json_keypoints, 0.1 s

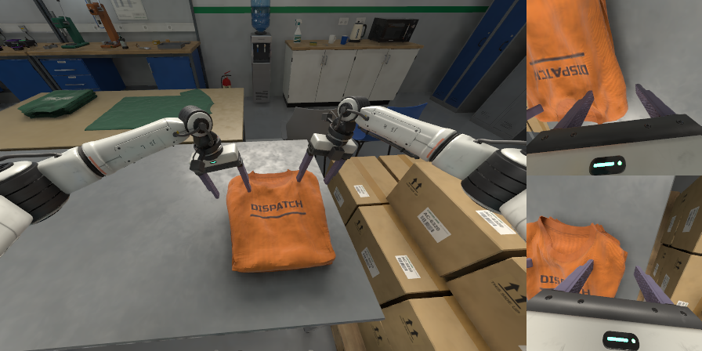R 588 -179 80, -2 21 -98, 8 -97 -21, 97. L 531 103 81, 2 -21 -98, -8 98 -21, 100. Base. Head 0 45. Camera 151 0 532, 71 0 -71, 0 -100 0
{"right": {"points": [590.4, -204.2, 197.4, 582.8, -122.4, 92.2, 592.6, -236.4, 67.9]}, "left": {"points": [529.0, 127.4, 198.6, 526.2, 161.2, 68.8, 535.9, 44.3, 93.5]}, "base": [0.0, 0.0, 0.000], "head": [0.000, 0.784]}

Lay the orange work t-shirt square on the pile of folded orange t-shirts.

{"right": {"points": [590.4, -204.2, 195.4, 582.8, -122.4, 90.2, 592.6, -236.4, 65.8]}, "left": {"points": [529.0, 127.4, 196.6, 526.2, 161.2, 66.8, 536.0, 44.3, 91.5]}, "head": [-0.001, 0.784]}
